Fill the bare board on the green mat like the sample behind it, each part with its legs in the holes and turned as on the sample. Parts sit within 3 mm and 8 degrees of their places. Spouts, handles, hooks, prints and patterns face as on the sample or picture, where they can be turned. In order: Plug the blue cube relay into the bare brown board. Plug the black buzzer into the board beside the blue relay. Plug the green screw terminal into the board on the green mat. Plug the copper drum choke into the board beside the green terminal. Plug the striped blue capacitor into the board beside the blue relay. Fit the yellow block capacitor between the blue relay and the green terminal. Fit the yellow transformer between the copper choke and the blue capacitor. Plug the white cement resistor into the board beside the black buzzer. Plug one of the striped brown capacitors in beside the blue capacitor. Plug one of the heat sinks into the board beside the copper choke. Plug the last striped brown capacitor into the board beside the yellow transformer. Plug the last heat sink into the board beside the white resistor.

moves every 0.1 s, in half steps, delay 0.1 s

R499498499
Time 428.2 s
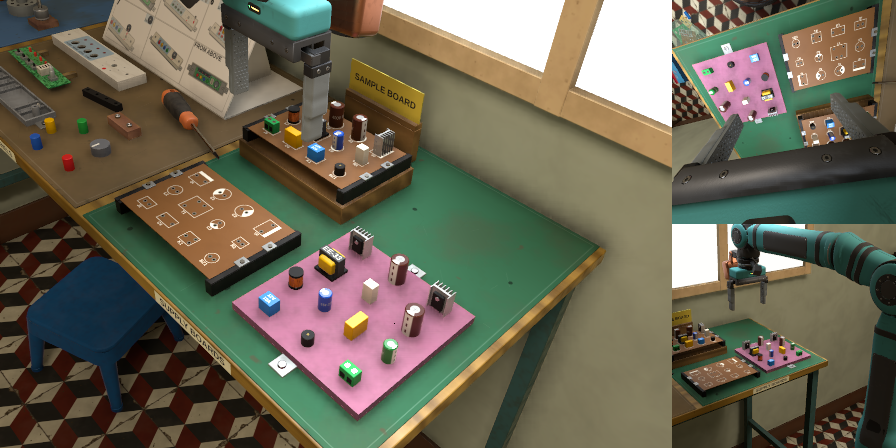C539 R489585402500600500431500573110

E504509
E512531
E520553
E523560
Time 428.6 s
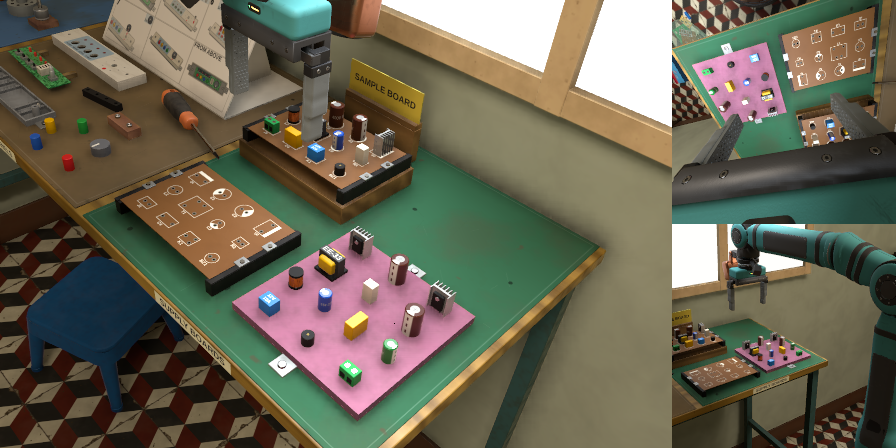C539 R489585402500600500431500573110

E517546
hold
hold
hold
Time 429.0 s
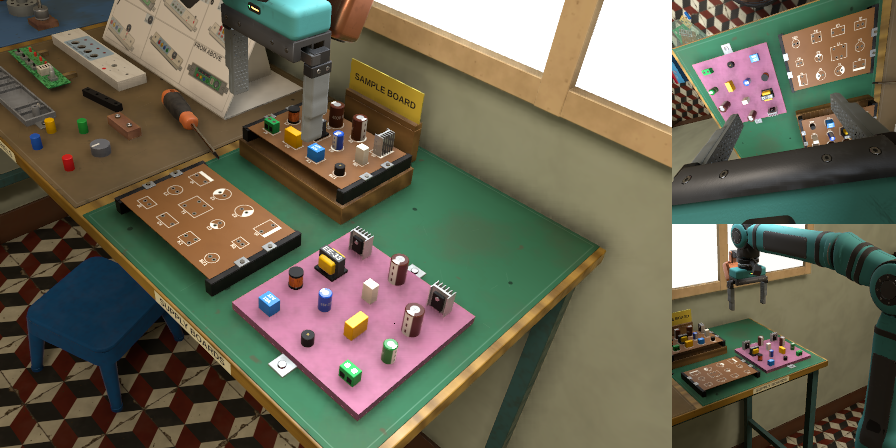C539 R489585402500600500431500573110

hold
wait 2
R504502498500500500460
R514508497500500500460
R531522496500498500460
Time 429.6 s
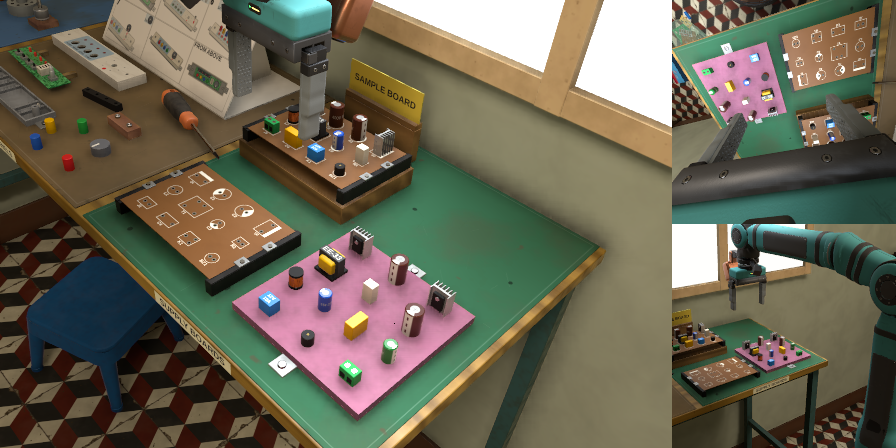C539 R490585402500600500431500573078

R549536494500496500460
R562546496500496500470
R564548495500496500500
R549536495
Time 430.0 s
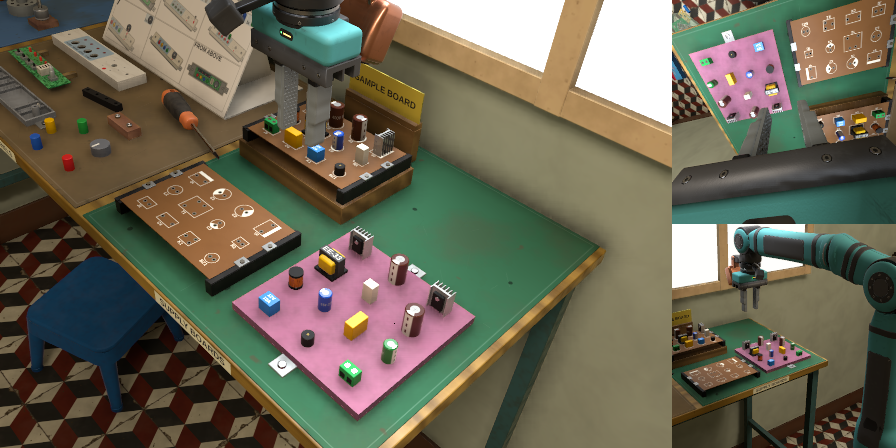C539 R499592401499600500430500571034

R531522497501498499500
R514510497
R504502499
hold
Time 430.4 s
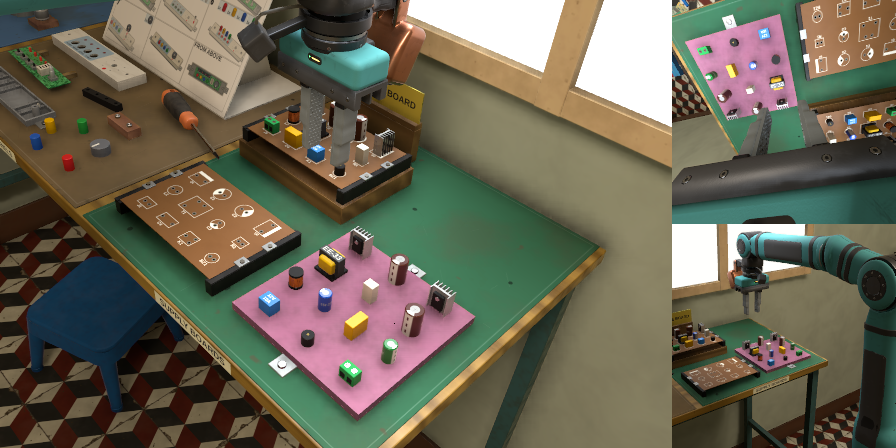C539 R503596401500600500429500571034

hold
hold
hold
R497496497
R497494497
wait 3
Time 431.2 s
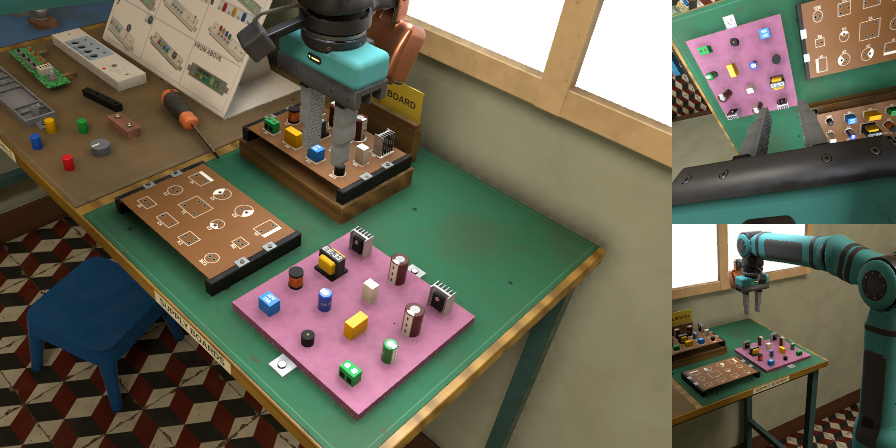C539 R503595401500600500429500571034

R493506490
R486518480
R470546459
R456570439
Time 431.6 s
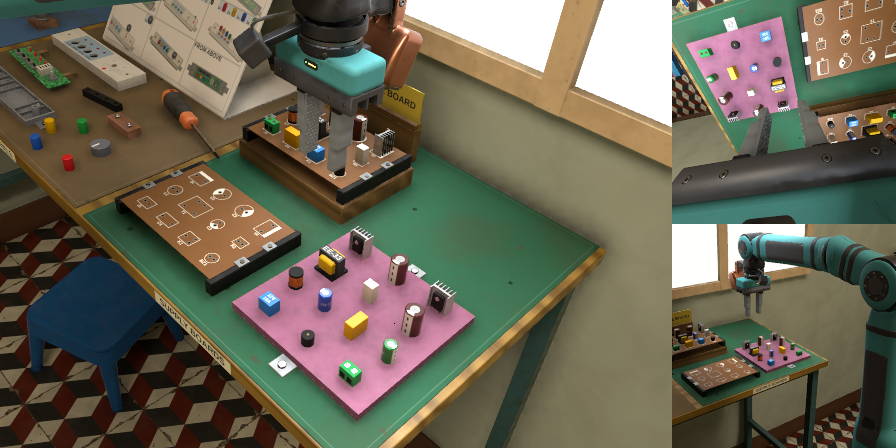C539 R501598398500600500429500571034

R446592424
R444600418
R452602429
R462594445
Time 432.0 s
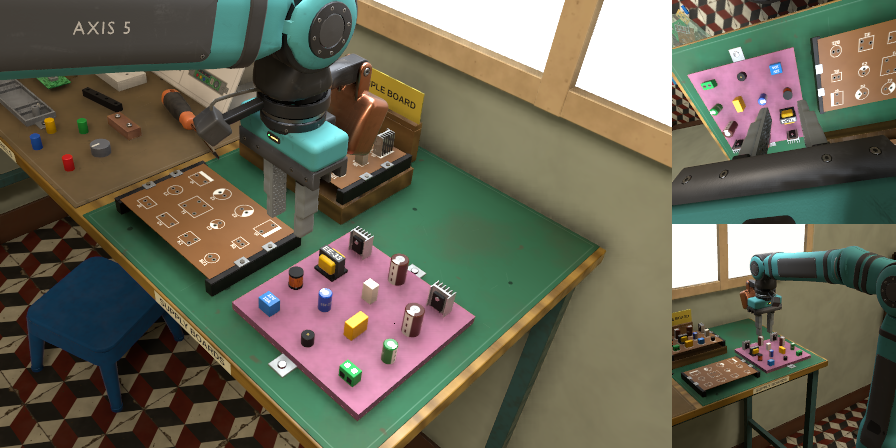C539 R492615386500600500429500571034

R476572467
R487546484
R494522494
hold
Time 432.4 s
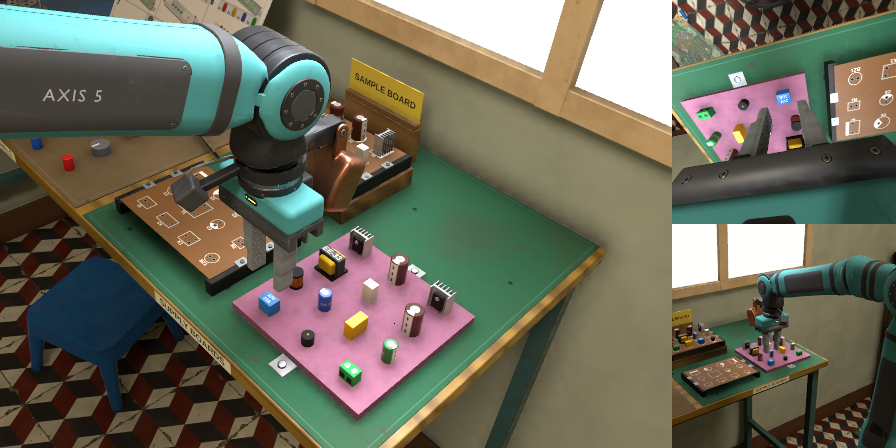C539 R489625382500600500429500571034

hold
hold
R500510500
R500524500
R500542500
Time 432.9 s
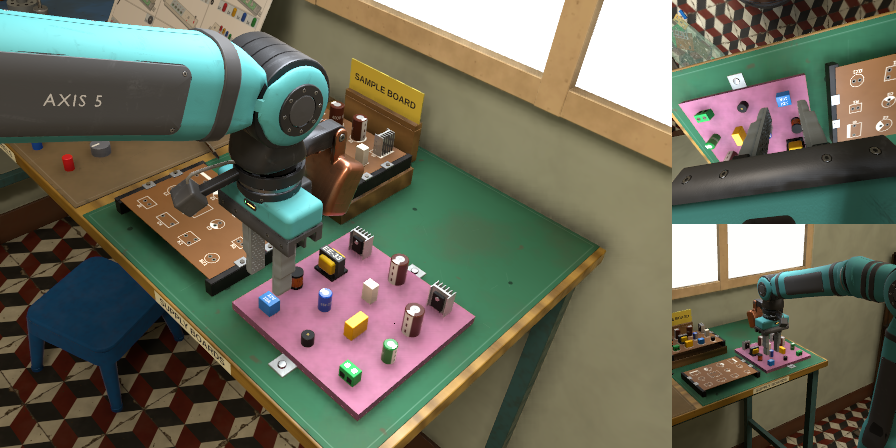C539 R489626382500600500429500571034

R499548499
R499544499
R499534499
R499522499
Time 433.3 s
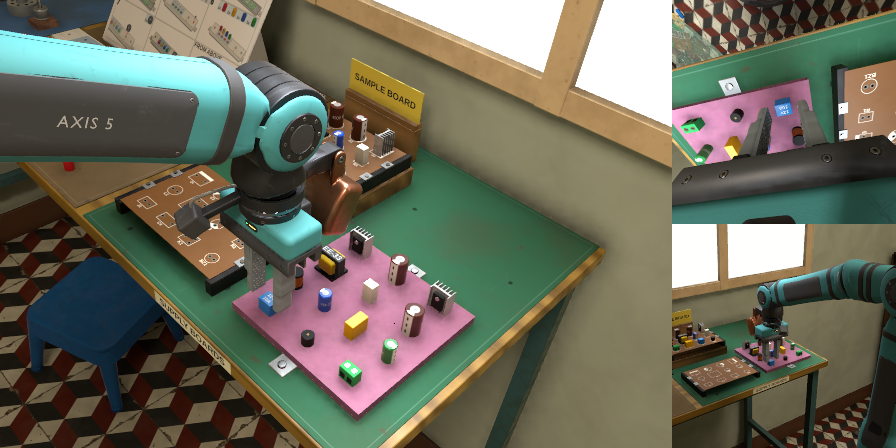C539 R490634382500600500429500571034

R499512499
hold
hold
R499498499500500500466
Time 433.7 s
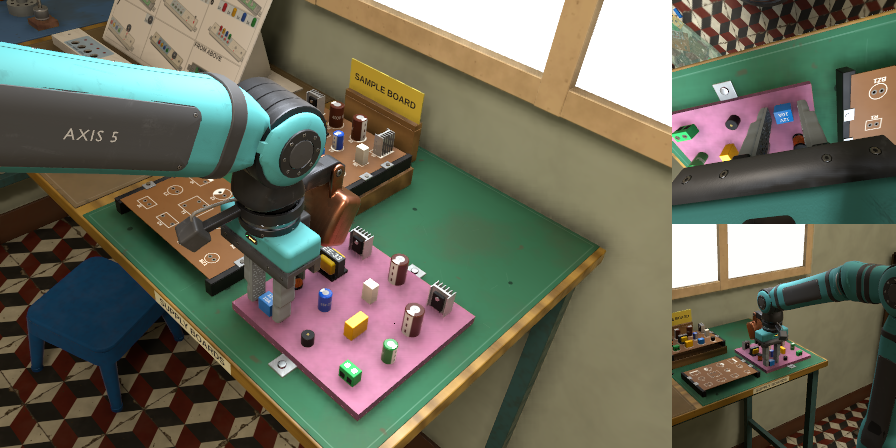C539 R490637382500600500429500571034

hold
hold
hold
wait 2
R500480500
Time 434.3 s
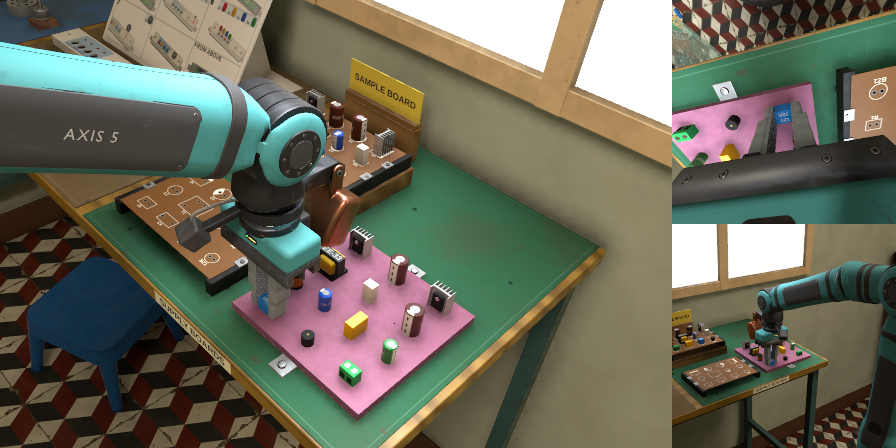C539 R490637382500600500429500571019

R497462500
R490446507
R477446517
R456460538
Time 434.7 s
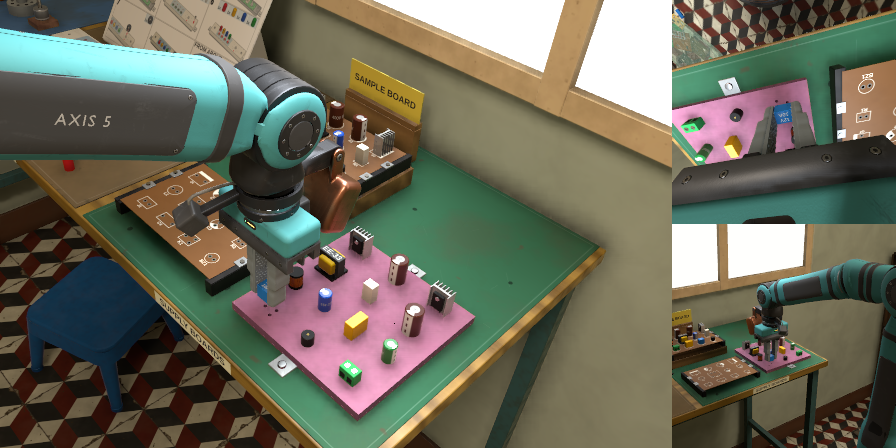C539 R488630383500600500429500571019

R436478558
R421492574
R414498578
R411498581
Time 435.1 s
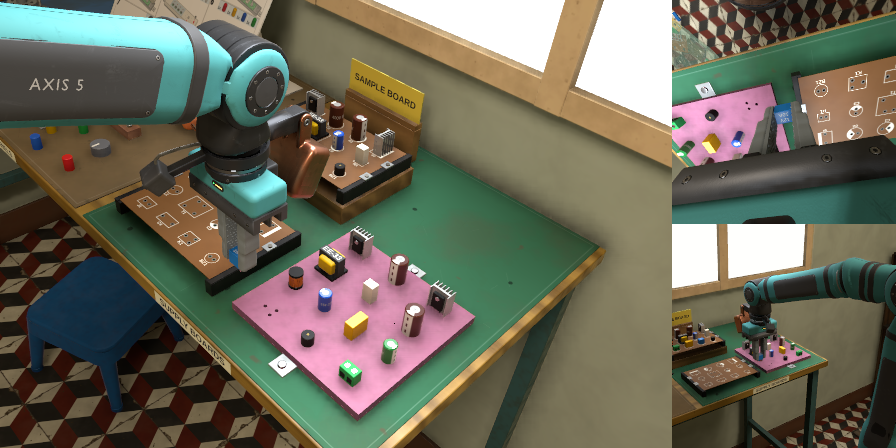C539 R477627394500600500429501571019

R414500578
R426508568
R442518552
R463522531
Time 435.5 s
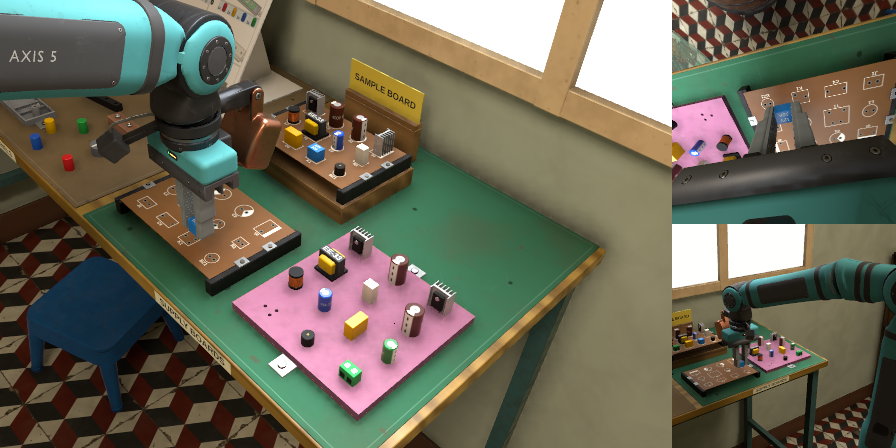C539 R464628406500600500429501571019

R483520514
R494512503
hold
hold
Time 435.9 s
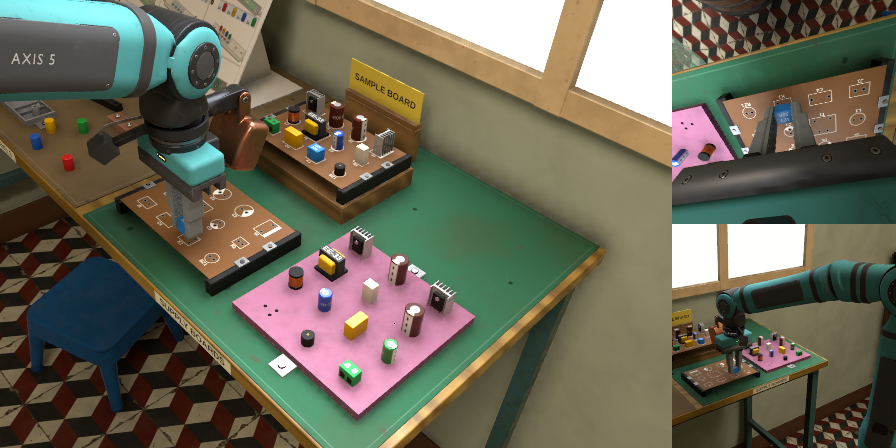C539 R462631408500600500429500571019

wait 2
R500500497
R501504499
R501508499
R500510500
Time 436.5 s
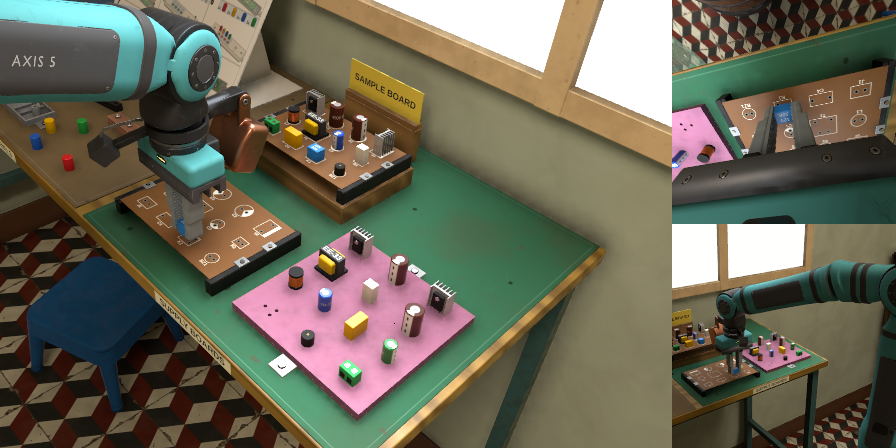C539 R462633408500600500429500571019

R499510499
R499508499
R499506499
hold
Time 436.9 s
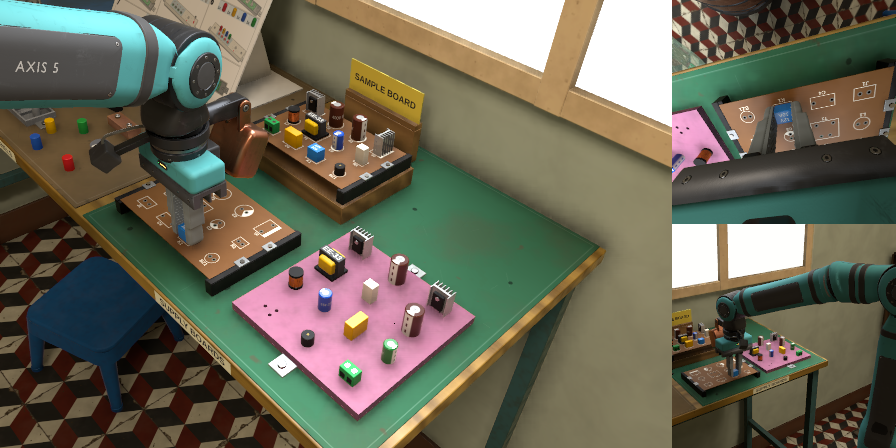C539 R462634408500600500429500571019

hold
R500500497500500500512
hold
hold
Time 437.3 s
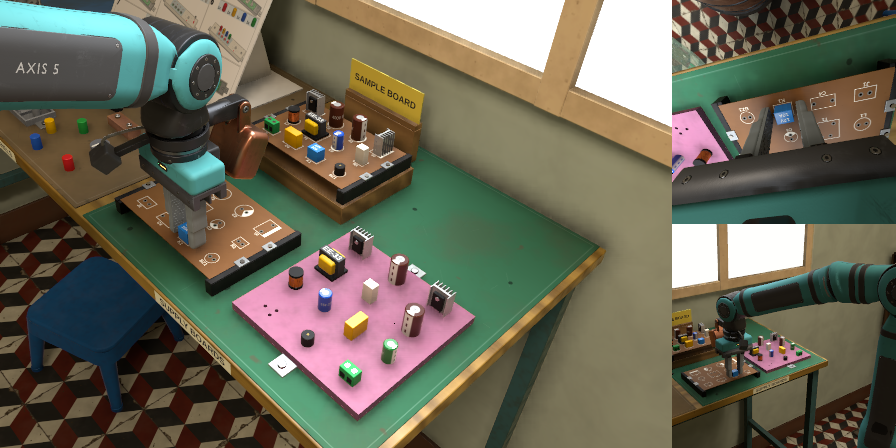C539 R462634408500600500429500571031

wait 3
R499480499
R500462497
R508448492
R523448477
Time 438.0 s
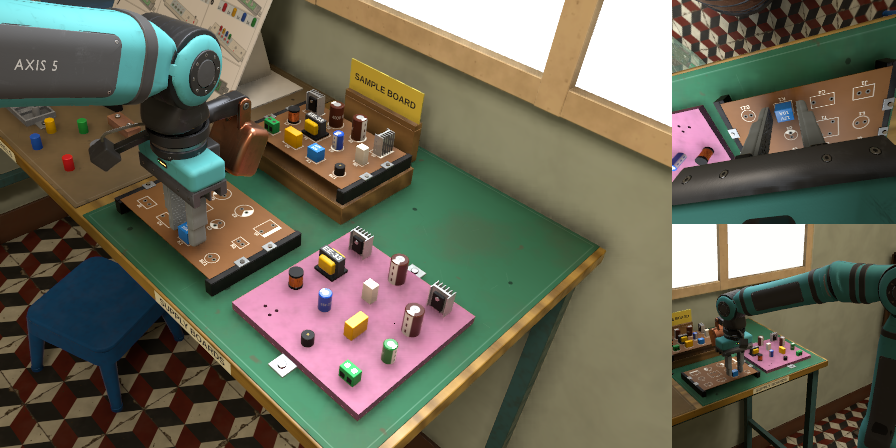C539 R462631408500600500429500571031

R547462453
R569480431500500500496
R586494414
R593498407
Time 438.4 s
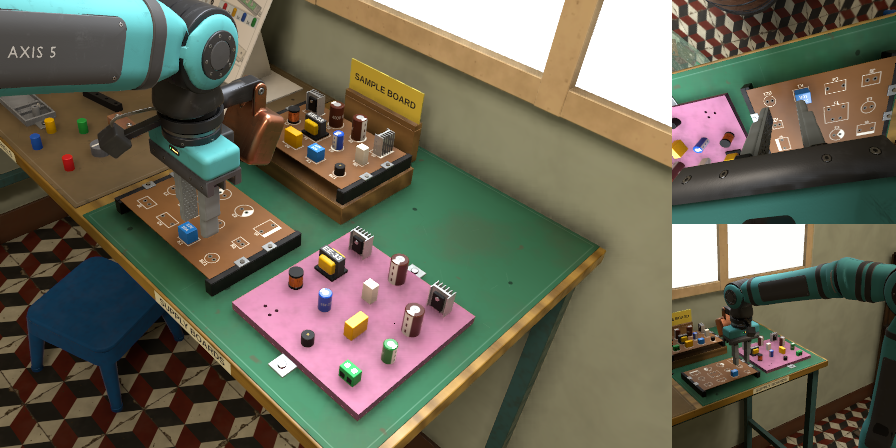C539 R470625400500600500429499571027

R596498404
R596498404
R598500405
R595504408
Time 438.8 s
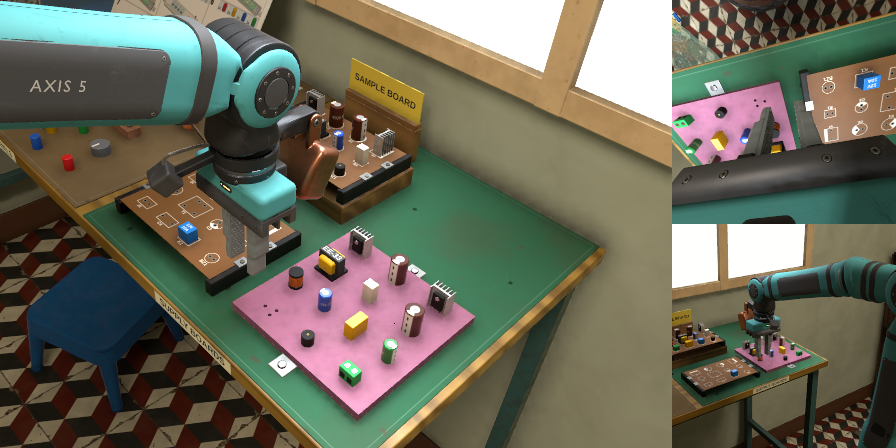C539 R486625384499600501429499571027

R582518421
R564534436
R538538462
R517532480
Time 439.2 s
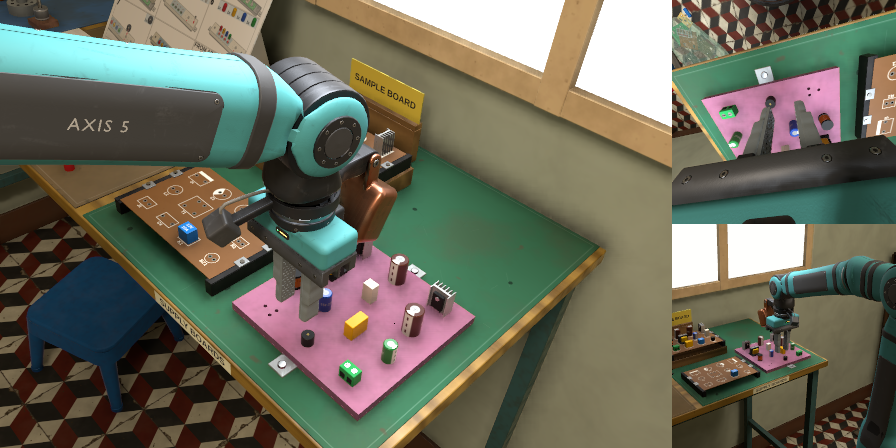C539 R500629371499600501429499571027

R504518493
R500508497
hold
hold
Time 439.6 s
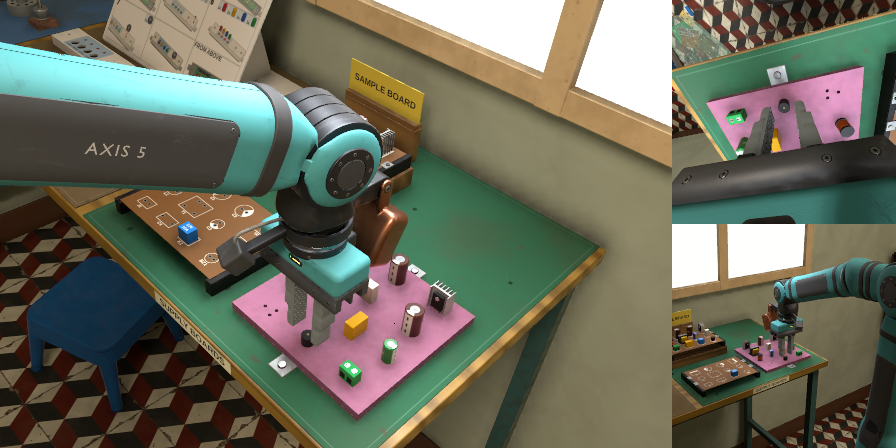C539 R501633370500600500429500571027

hold
R499506499
R499516499
R500522500
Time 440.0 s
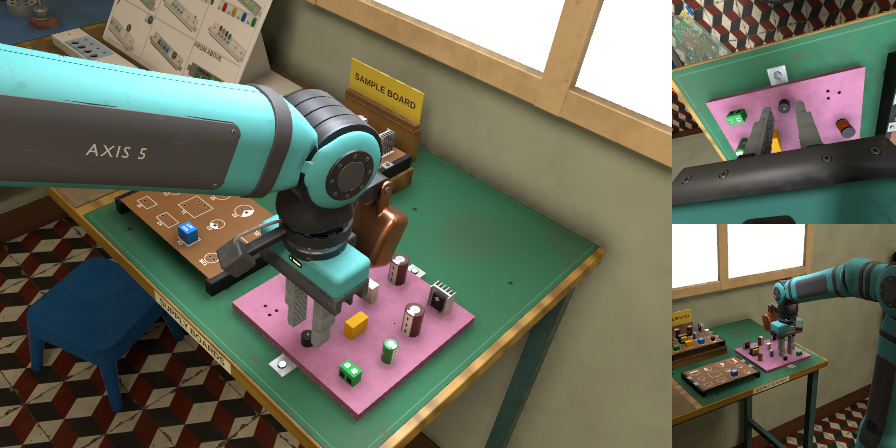C539 R501634370500600500429500571027

R499520501
R497512500
R497506500
R499502499
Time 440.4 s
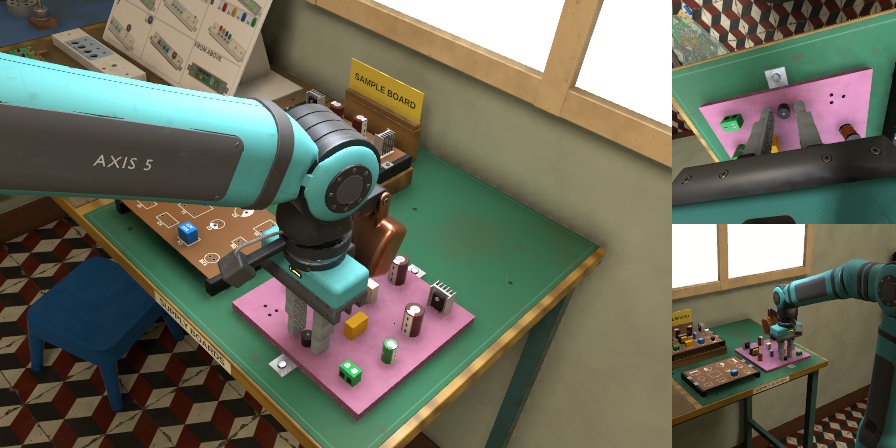C539 R501637370500600500429500571027

hold
R499498499500500500473
hold
hold
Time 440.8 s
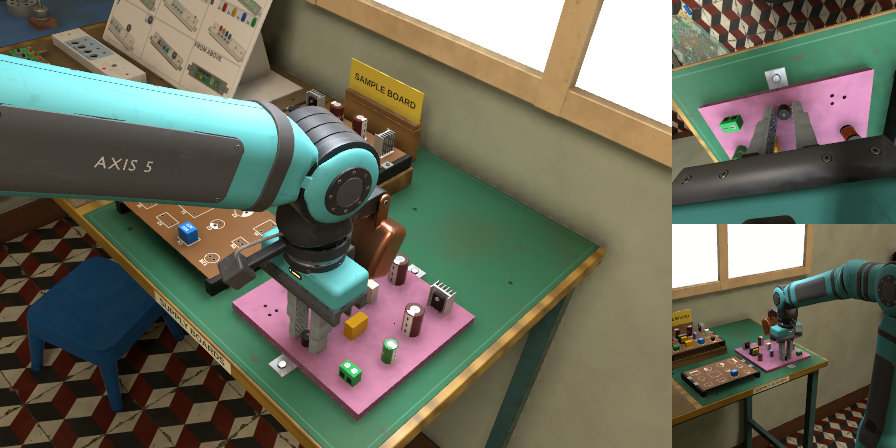C539 R501637370500600500429500571014

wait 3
R499480499
R499464499
R499450499
R499448499
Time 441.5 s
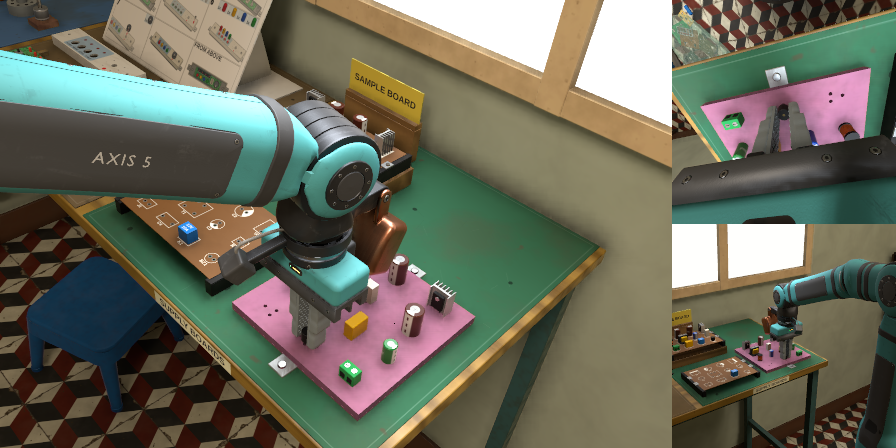C539 R501634370500600500429500571014

R500462500
hold
hold
hold
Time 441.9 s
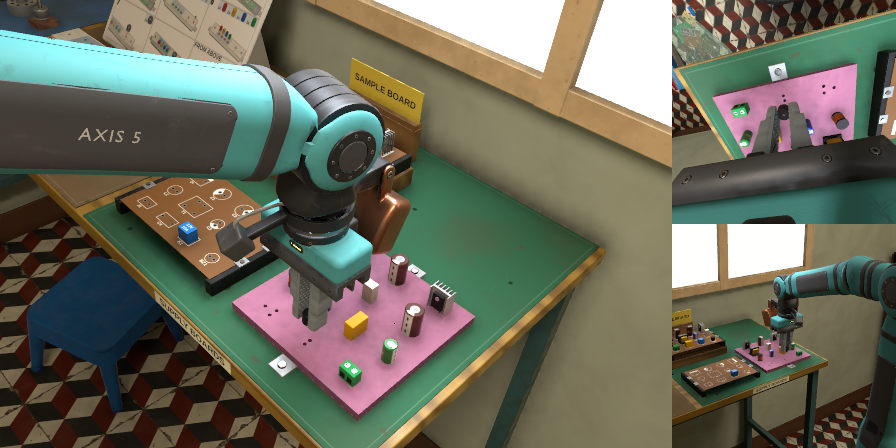C539 R501628370500600500429500571014

hold
R492494506500508500500
R484492513500520500500
R466490529500544500500
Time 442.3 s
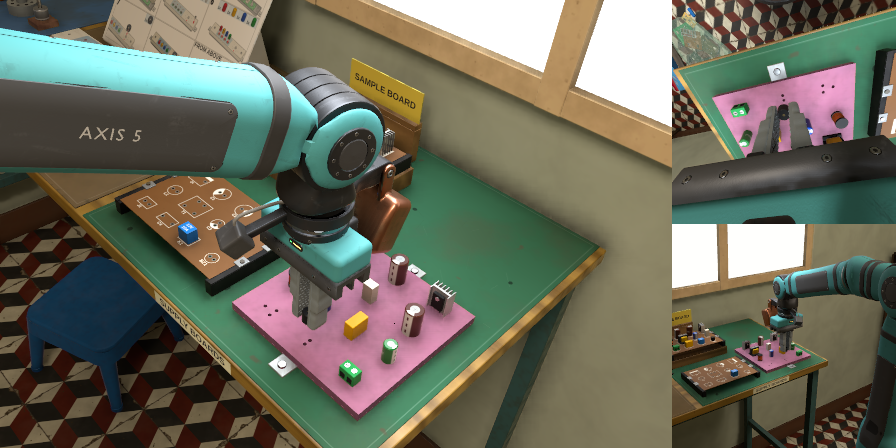C539 R501628371500600500432500574014

R452490543500566500500
R442492553500582500500
R437494557500590500500
R435496558500592500500
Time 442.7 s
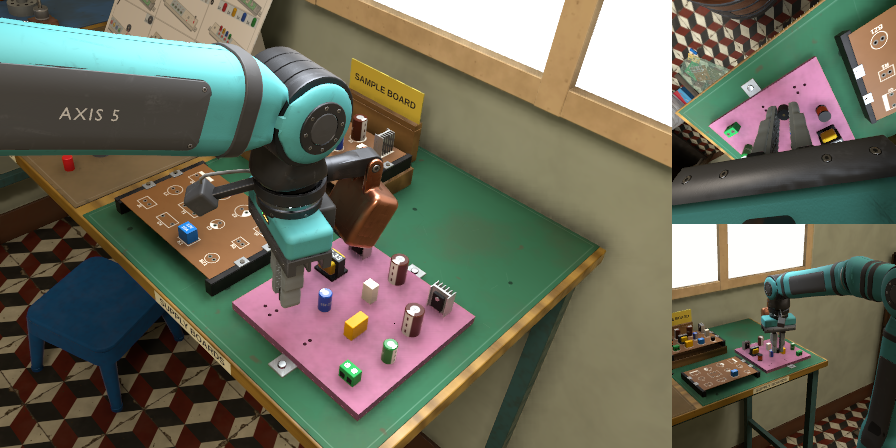C539 R492627379500600500469500595014

R435498559500592500500
R435498558502592500500
R436498558502592500500
R435498559502592500500
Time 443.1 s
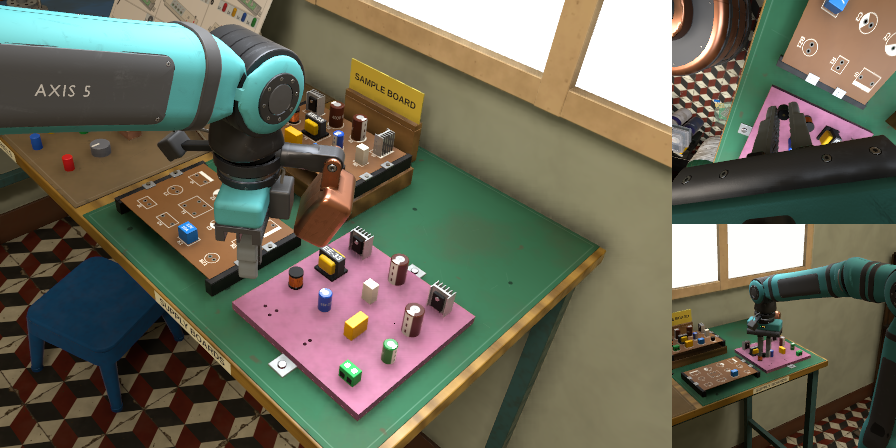C539 R481626389500600500523500597014

R437500556500590500500
R448512548501578502500
R459522537501560502500
R476528522501536502500
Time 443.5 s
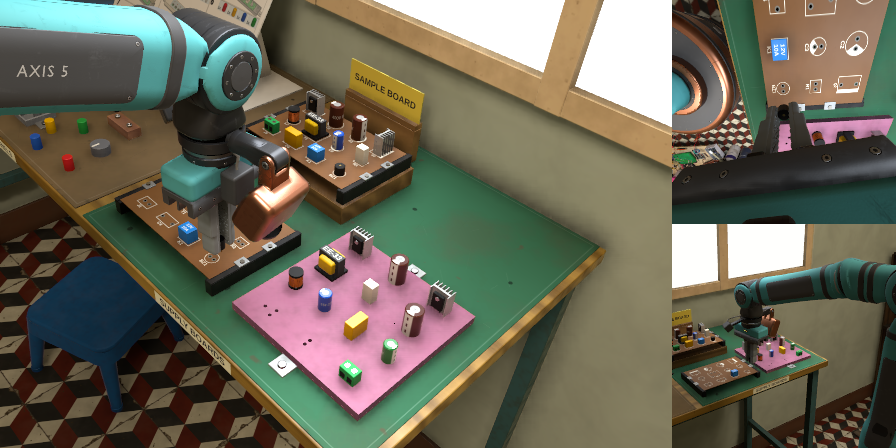C539 R472628398500600500565500576014

R488524510500518500500
R496516501
hold
R499500499
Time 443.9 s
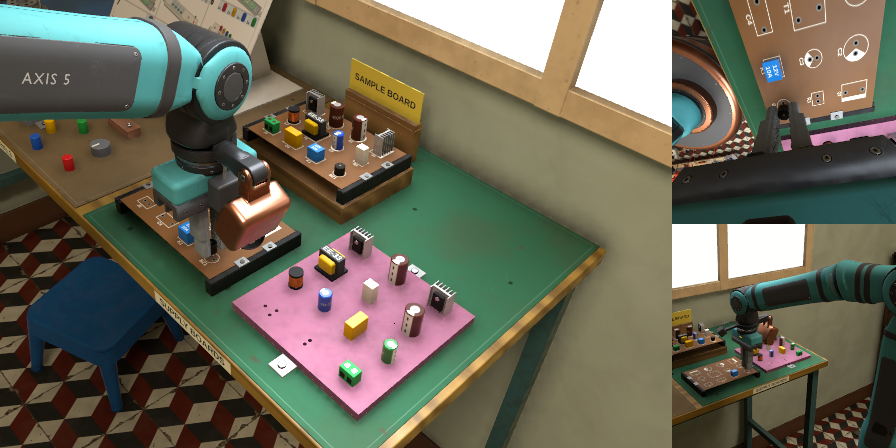C539 R470632399500600500571500571014

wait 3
R499502499
R499504499
R500508497
R500510497
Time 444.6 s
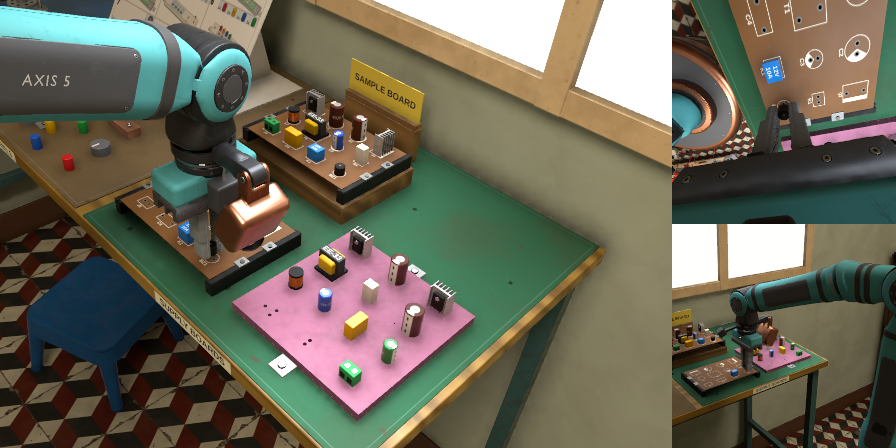C539 R470632399500600500571500571014

R500510497
R499508499
hold
hold
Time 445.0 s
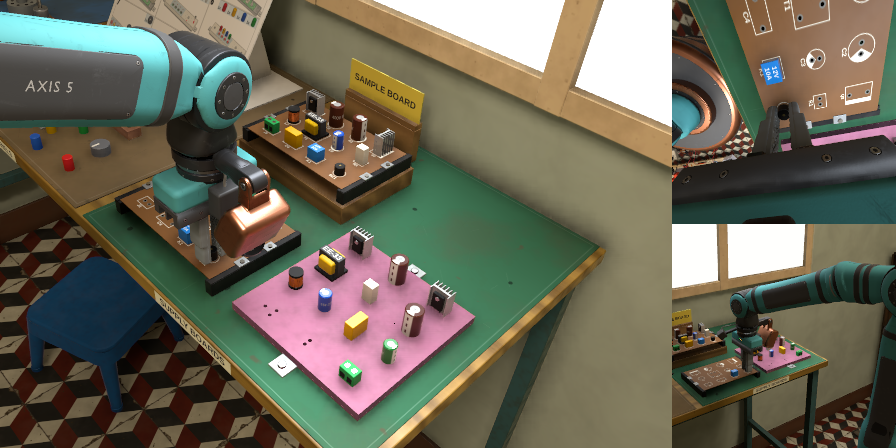C539 R470634399500600500571500571014

hold
R499498499500500500512
hold
hold
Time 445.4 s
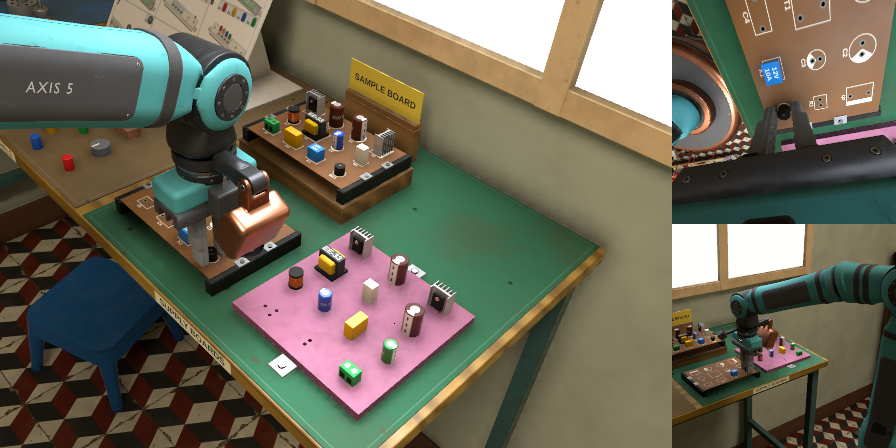C539 R470635399500600500571500571026

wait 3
R499488499
R500476497500498500500
R508466492500490500500
R520464480500480500500
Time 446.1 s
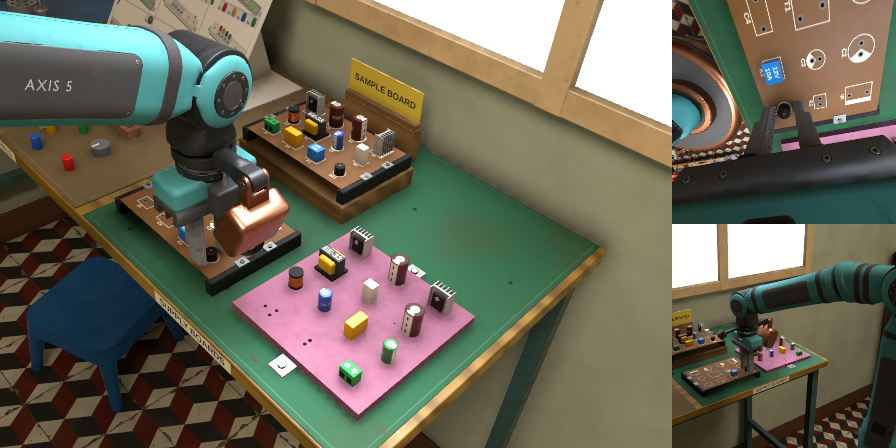C539 R470632399500600500570500571026

R543474458500456500500
R562486438500434500508
R577494423500418500500
R582496417500412500500
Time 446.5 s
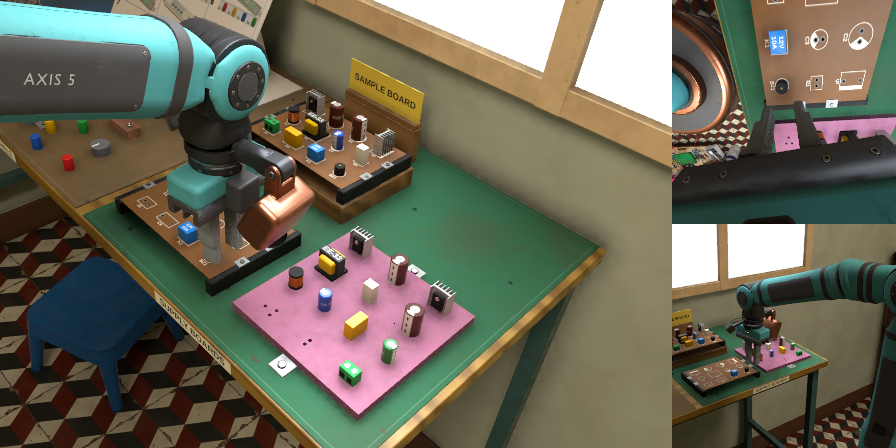C539 R478629392500600500548500587033

R583498414500408500500
R586498414499408498500
R586498414500406498500
R587498413500408498500
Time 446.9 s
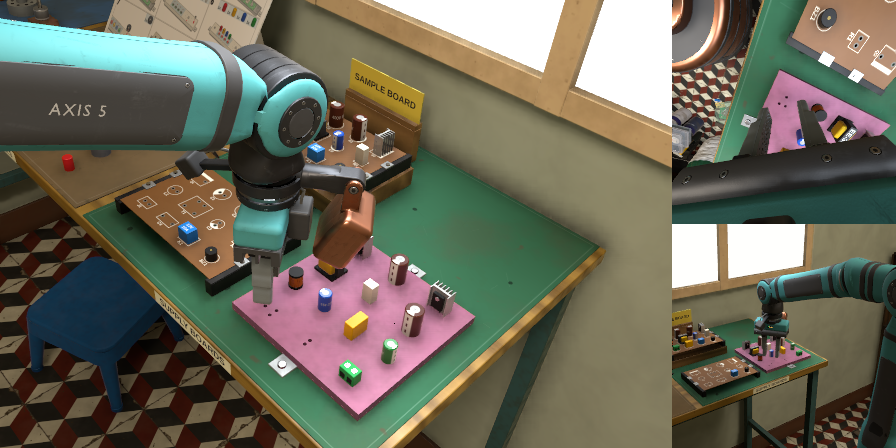C539 R493629378499600500497500600034

R585498414500408498500
R582500417500410500500
R571504429498422499500
R556510444498440499500
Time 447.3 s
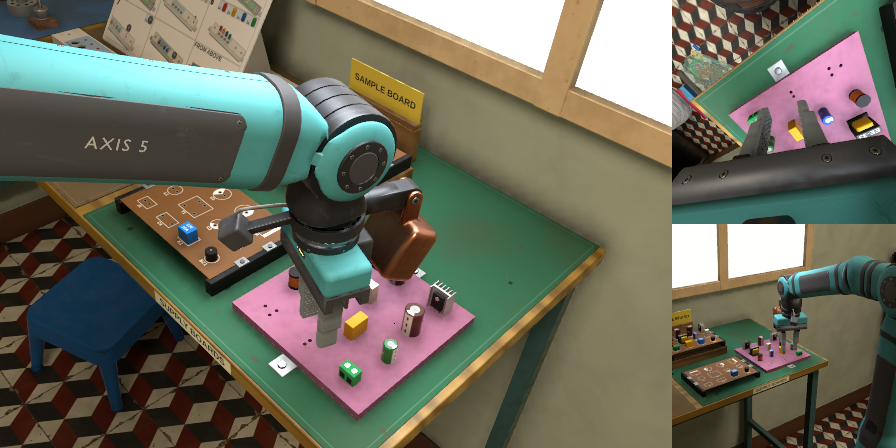C539 R507629364499600500446499584034

R533512465500464497500
R514514483
R503508494500494500500
hold
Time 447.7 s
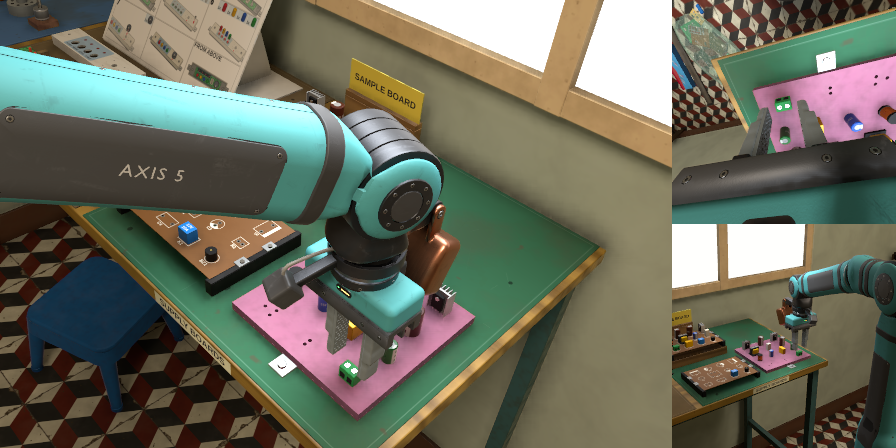C539 R513631358500600500429500571034

hold
hold
R497510500
R497522500
